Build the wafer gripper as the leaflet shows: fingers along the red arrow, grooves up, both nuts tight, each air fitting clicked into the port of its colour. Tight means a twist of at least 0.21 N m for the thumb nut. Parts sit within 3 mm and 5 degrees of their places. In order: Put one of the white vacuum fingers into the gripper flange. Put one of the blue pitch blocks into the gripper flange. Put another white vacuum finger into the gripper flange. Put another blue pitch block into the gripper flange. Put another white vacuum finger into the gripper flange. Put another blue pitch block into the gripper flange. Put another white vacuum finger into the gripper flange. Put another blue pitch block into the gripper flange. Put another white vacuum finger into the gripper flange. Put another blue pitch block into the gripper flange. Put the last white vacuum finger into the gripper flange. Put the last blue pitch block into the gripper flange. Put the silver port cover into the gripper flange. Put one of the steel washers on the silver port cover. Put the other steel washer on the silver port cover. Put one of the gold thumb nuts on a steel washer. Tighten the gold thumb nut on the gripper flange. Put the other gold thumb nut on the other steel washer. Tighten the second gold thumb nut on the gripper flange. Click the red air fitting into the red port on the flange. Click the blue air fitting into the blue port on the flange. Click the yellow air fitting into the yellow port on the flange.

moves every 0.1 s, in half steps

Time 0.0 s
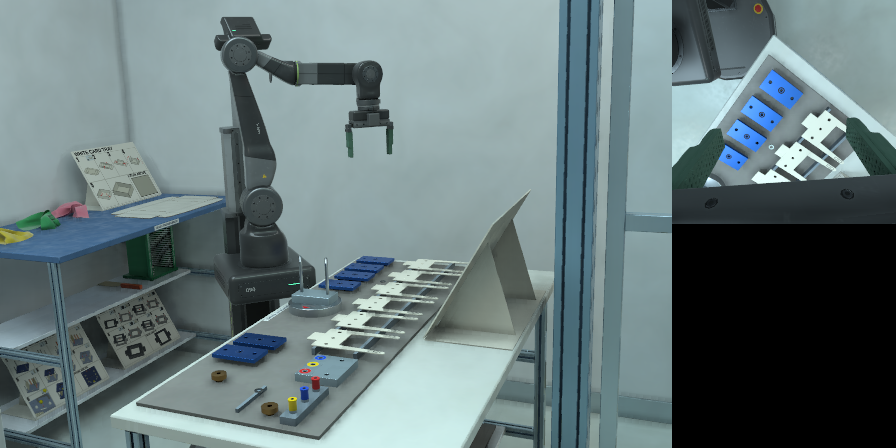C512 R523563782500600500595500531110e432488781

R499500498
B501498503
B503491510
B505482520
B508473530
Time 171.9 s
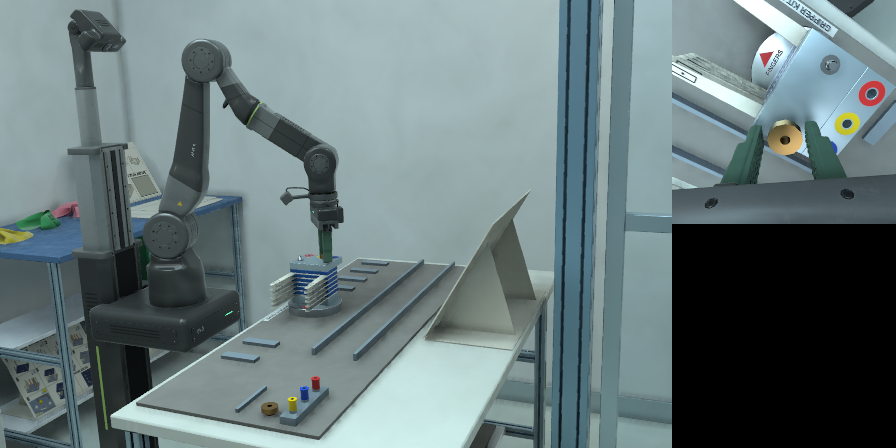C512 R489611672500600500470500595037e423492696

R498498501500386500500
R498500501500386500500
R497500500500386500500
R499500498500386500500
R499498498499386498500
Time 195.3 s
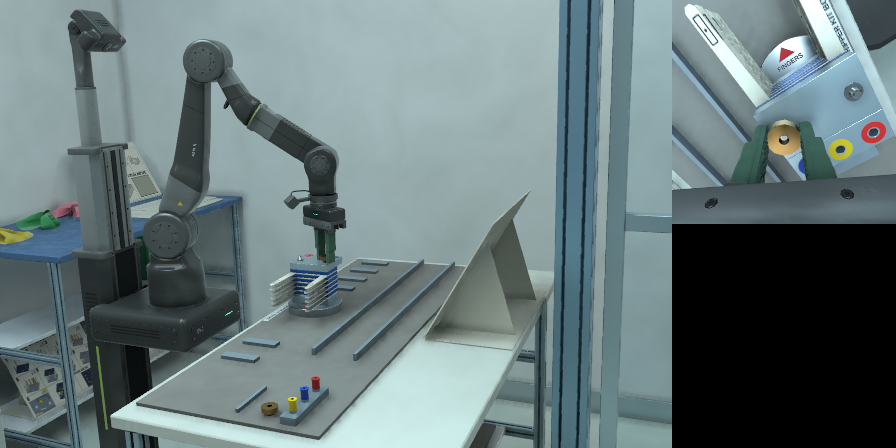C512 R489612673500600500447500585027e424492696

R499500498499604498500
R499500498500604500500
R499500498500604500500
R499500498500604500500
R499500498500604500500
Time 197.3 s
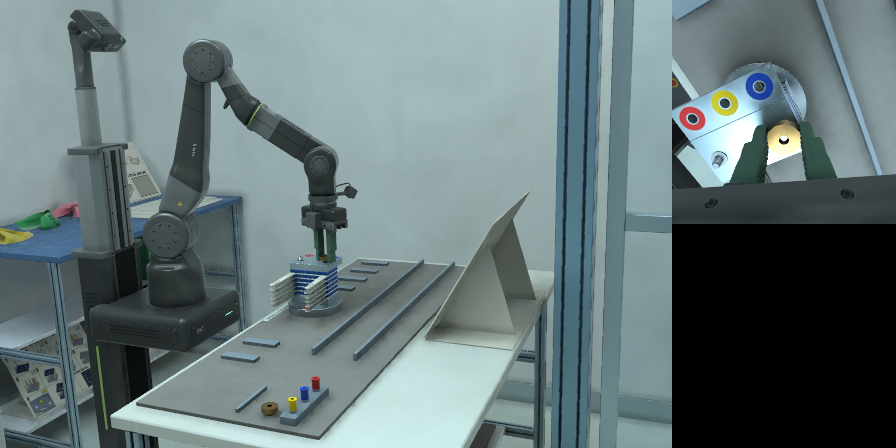C512 R489612673500600500565500424027e424492696

R499500498500580500500
R499500498500580500500
R499500498500574500500
R499500498500550500500
hold
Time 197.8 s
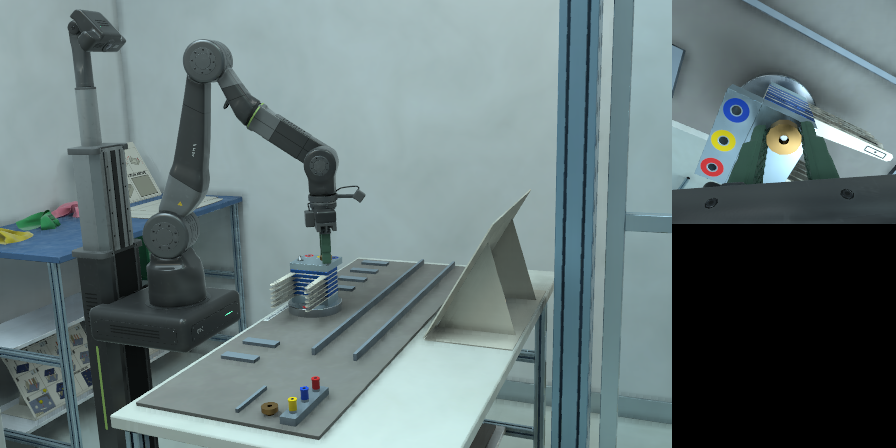C512 R489612673500600500509500400029e424492696

hold
hold
R500500500498502501511
hold
hold
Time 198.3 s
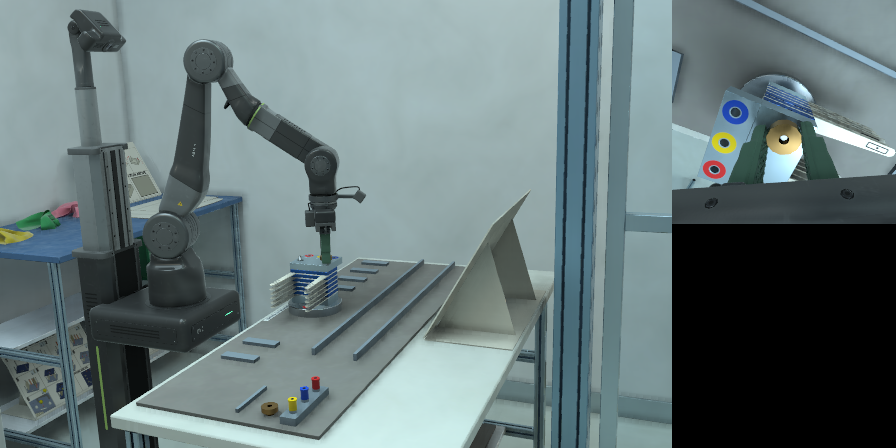C512 R489612673499600500507500400029e424492696

hold
hold
hold
hold
hold
R496472495500498497506
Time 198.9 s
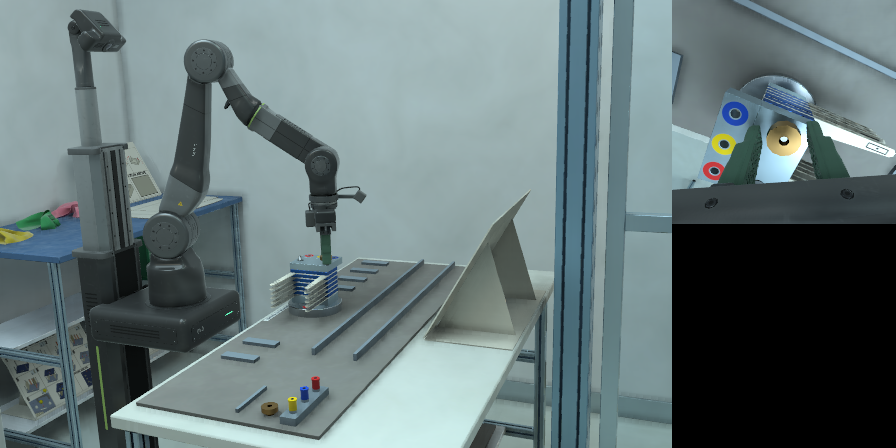C512 R489612673499600500507500400046e424492696

R494446487502494499500
R492432468500484500500
R490440449500474500500
R486460434500468500500
R484484428500464500500
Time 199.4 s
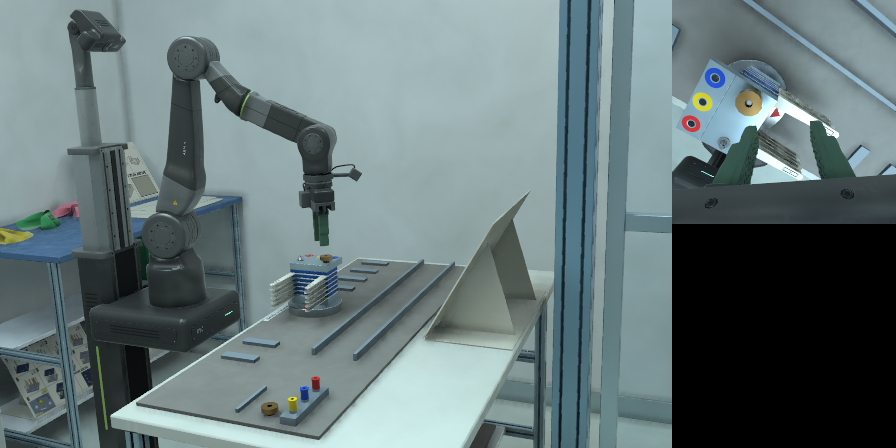C512 R487598660500600500527500404046e416490694

R484504426498462501500
R486514424498462501500
R486520424500462500500
R483524424500462500500
R483524424497462500500
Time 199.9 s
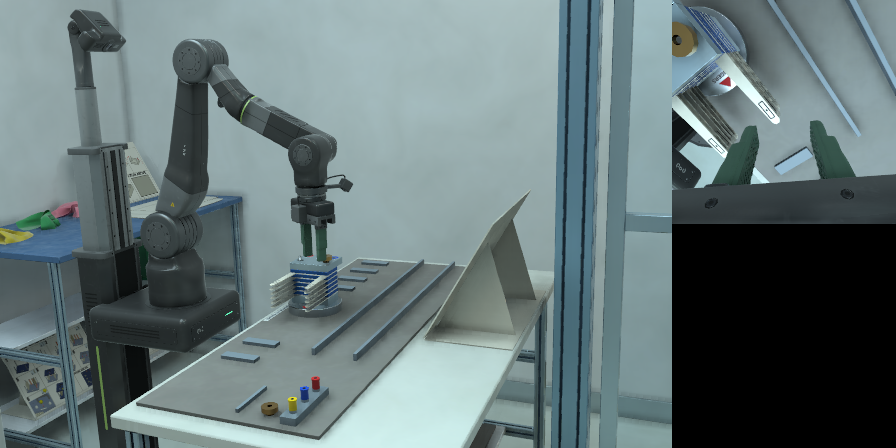C512 R483603640500600501559501419046e421492687

R484524426497462500500
R484524426500462500500
R484526426500462500500
R484524426500462500500
R483524427498462501500
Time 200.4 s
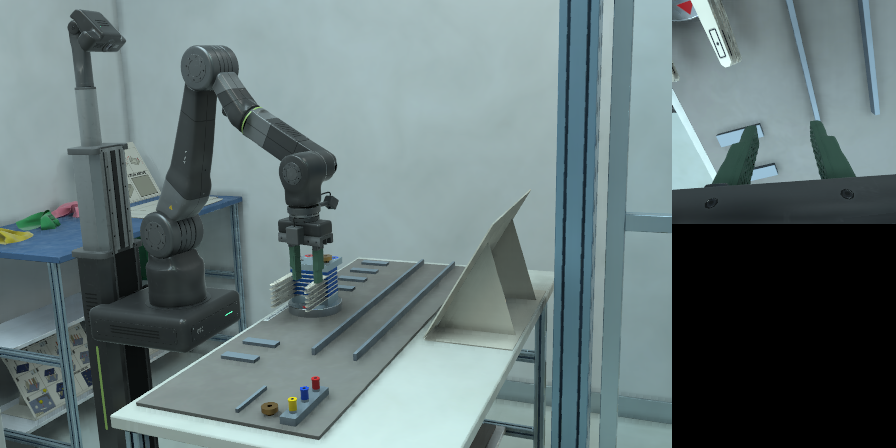C512 R479610620500600501583501444046e428496676

R484524426497462500500
R485524427499462498500
R484524426500462500500
R484524426498462501500
R483524427498462501500
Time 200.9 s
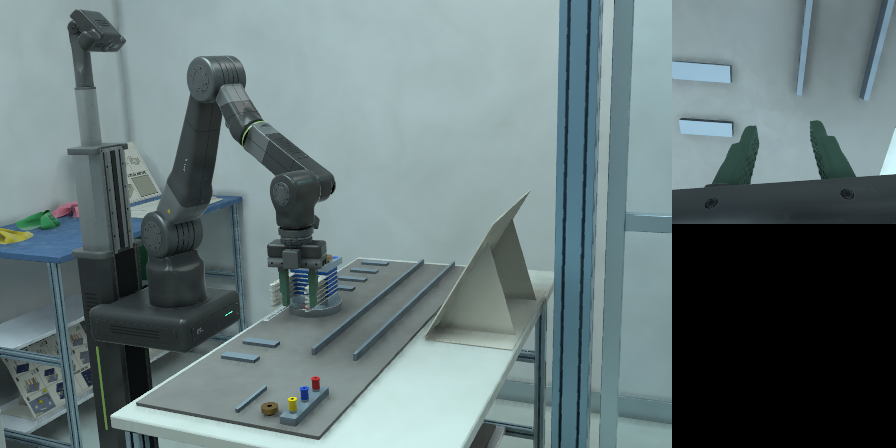C512 R476617600500600500597500477046e433502662

R483522427499462498500
R483522427499462498500
R485520427500462500500
R485520427500462500500
R485518427497462500500
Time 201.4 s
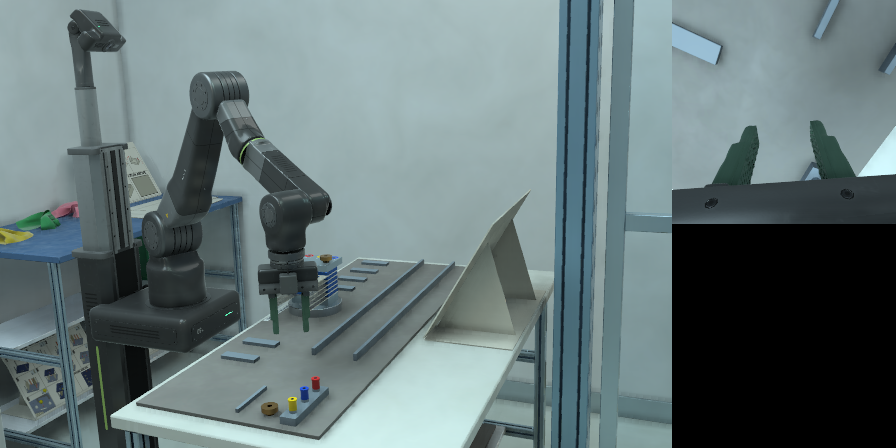C512 R472623579500600501599500512046e436511648

R483516427497462500500
R484516428500462500500
R485516427500462500500
R485514427498462501500
R485514427497462500500
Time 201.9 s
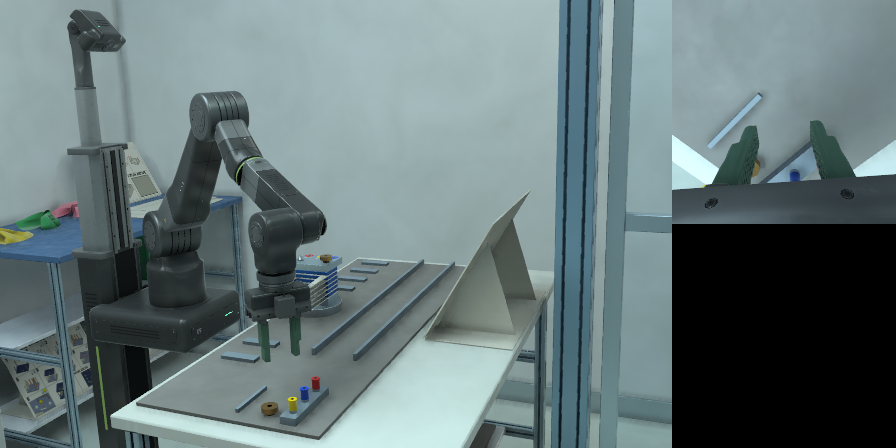C512 R468627559500600500589500546046e437521635

R485514427499462498500
R484512428500462500500
R485512430498464501500
R486510437497468500500
R488508450499472498500
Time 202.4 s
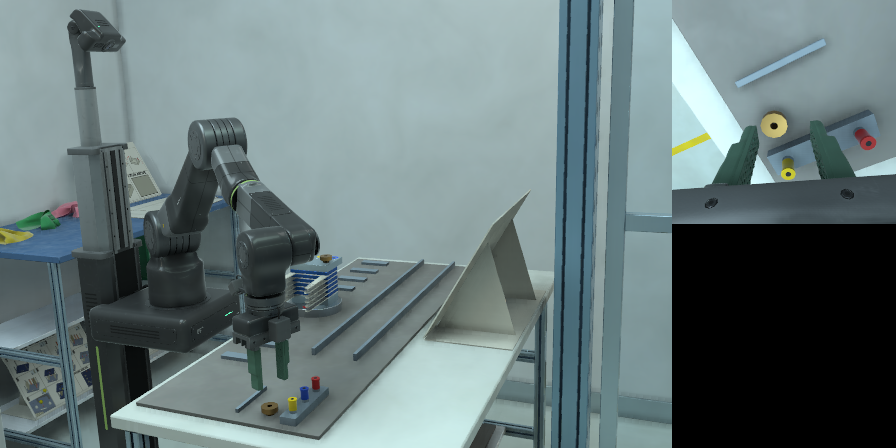C512 R465631541500600500569500572046e437534622

R493502472500484500500
R498500491
hold
hold
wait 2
R500496503
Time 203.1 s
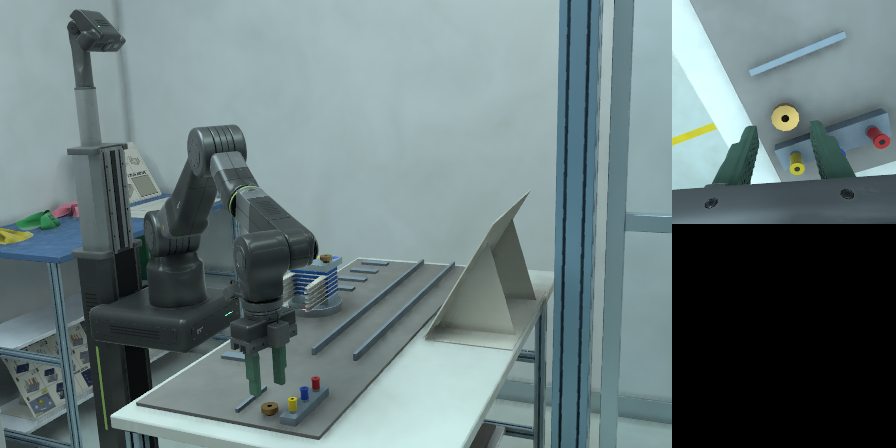C512 R464631538500600500566500575046e437537620

R501496504
hold
hold
hold
R497524502
R498548504
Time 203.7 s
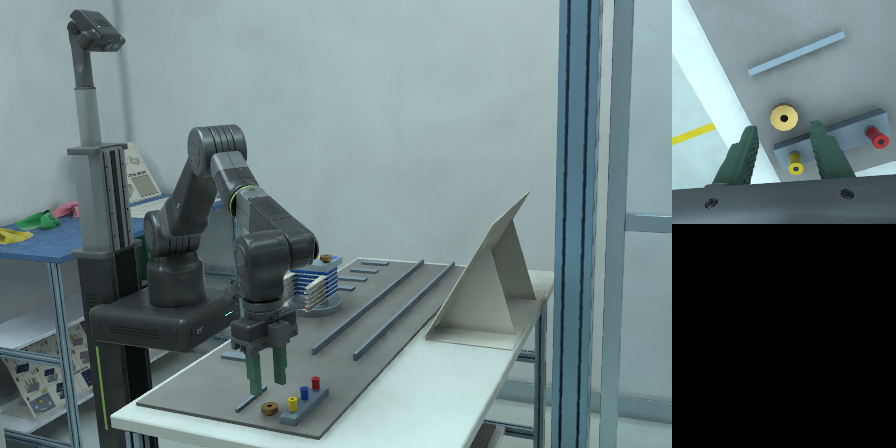C512 R464633538500600500566500575046e437538620

R500552503
R500534503499500498460
R497518502499500498460
R497506502500500500460
R500502503500500500466
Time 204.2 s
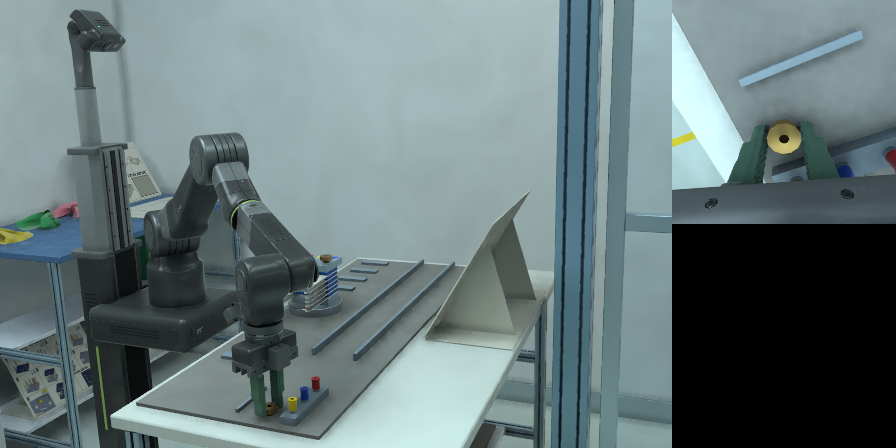C512 R464642538500600500566500575029e438541618

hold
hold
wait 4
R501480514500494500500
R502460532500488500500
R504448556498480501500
